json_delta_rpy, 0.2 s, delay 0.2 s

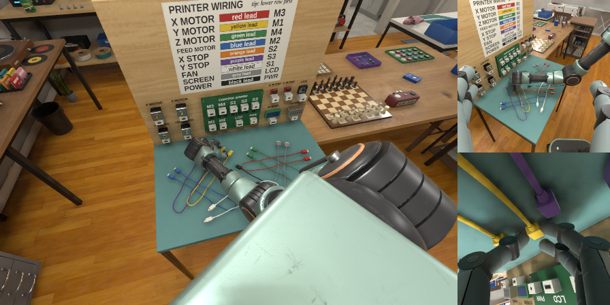R 562 -432 20, 19 -66 -73, 98 7 19, 12, tips 0 -14 145, 12 16 147, -12 13 147. L 432 129 555, 0 -96 -29, -100 0 0, 126, tips 0 75 145, 12 -74 147, -12 -74 147. Base. Camera 109 -50 747, 45 -43 -78, -68 -73 0

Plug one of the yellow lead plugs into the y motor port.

{"right": {"grip": 0.05, "thumb": {"thumb_x": 0.0, "thumb_y": -5.0, "thumb_z": 0.2}, "index": {"index_x": 0.0, "index_y": 4.8, "index_z": 0.3}, "middle": {"middle_x": 0.0, "middle_y": -2.9, "middle_z": 0.0}}}
